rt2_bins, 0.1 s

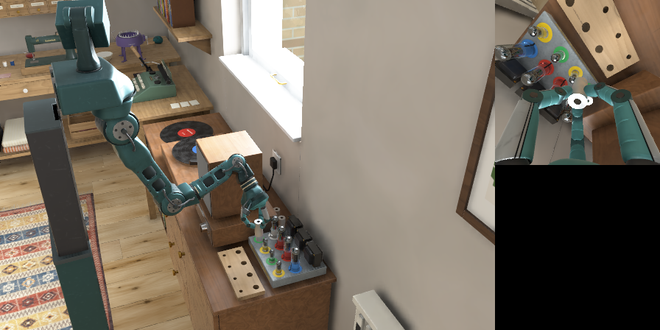R 529 -21 160, 11 -6 -99, -33 94 -9, 22, tips 0 -18 150, 18 10 151, -17 10 151. Base. Camera -38 -1359 1295, 31 79 -52, 92 -38 -2

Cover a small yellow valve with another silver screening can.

0 132 127 125 129 128 126 198 128 128 128 128 128 128 128 128 128 128 128 128
